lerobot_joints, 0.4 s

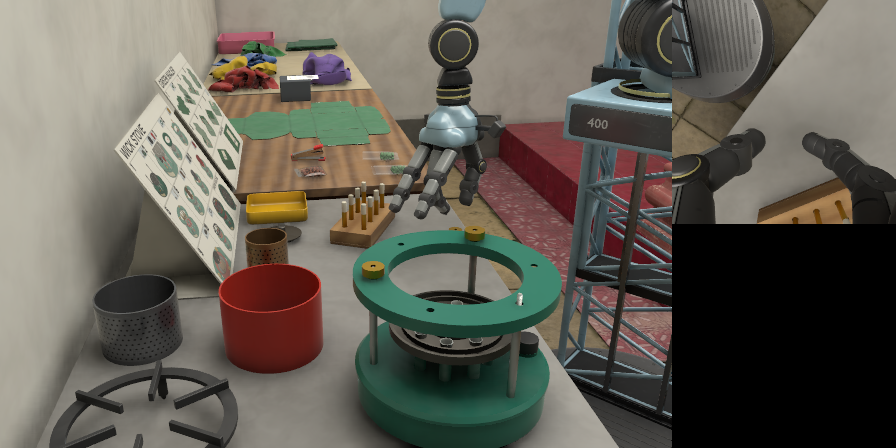R joints 50 24 6 145 7 14 -46, 333 -241 104, 2 8 -100, 99 -11 1, 37, tips 0 -31 175, 30 125 157, 0 29 178, -30 124 157. Torso joints 507. Base. Camera 1301 381 540, -66 -64 -39, -68 73 -3
{"j1.pos": 50.4, "j2.pos": 24.4, "j3.pos": 6.2, "j4.pos": 144.8, "j5.pos": 7.2, "j6.pos": 13.5, "j7.pos": -45.5, "grip.pos": 24, "thumb_x.pos": 0.0, "thumb_y.pos": -31.2, "thumb_z.pos": 175.5, "index_x.pos": 30.3, "index_y.pos": 124.7, "index_z.pos": 156.8, "middle_x.pos": 0.0, "middle_y.pos": 29.2, "middle_z.pos": 178.3, "ring_x.pos": -30.3, "ring_y.pos": 124.4, "ring_z.pos": 157.2, "t1.pos": 506.8, "forward.pos": 0.0, "left.pos": 0.0, "turn_left.pos": 0.0}

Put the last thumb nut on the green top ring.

{"j1.pos": 59.1, "j2.pos": 31.0, "j3.pos": 6.5, "j4.pos": 144.5, "j5.pos": -5.2, "j6.pos": 9.5, "j7.pos": -62.4, "grip.pos": 25, "thumb_x.pos": 0.0, "thumb_y.pos": -31.7, "thumb_z.pos": 175.1, "index_x.pos": 30.3, "index_y.pos": 124.8, "index_z.pos": 157.2, "middle_x.pos": 0.0, "middle_y.pos": 29.4, "middle_z.pos": 178.4, "ring_x.pos": -30.3, "ring_y.pos": 123.8, "ring_z.pos": 157.5, "t1.pos": 506.9, "forward.pos": 0.0, "left.pos": 0.0, "turn_left.pos": 0.0}
